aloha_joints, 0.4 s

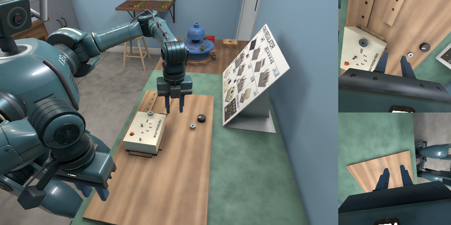R joints 135 61 -119 124 -67 88 -31, 351 -247 142, 0 0 -100, -100 2 0, 30. L joints 105 32 -97 98 103 -89 -10, 460 110 101, 0 -1 -100, 96 26 0, 35. Torso joints 244. Base. Camera 560 -424 548, -17 74 -65, 98 20 -3
[1.827, 0.559, -1.685, 1.706, 1.794, -1.553, -0.170, 0.32, 2.355, 1.065, -2.070, 2.169, -1.161, 1.542, -0.546, 0.28, 0.244, 0.000, 0.000, 0.000]

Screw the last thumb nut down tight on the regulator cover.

[1.824, 0.513, -1.755, 1.572, 1.800, -1.501, 0.426, 0.32, 2.355, 1.065, -2.070, 2.169, -1.161, 1.542, -0.546, 0.28, 0.244, 0.000, 0.000, 0.000]
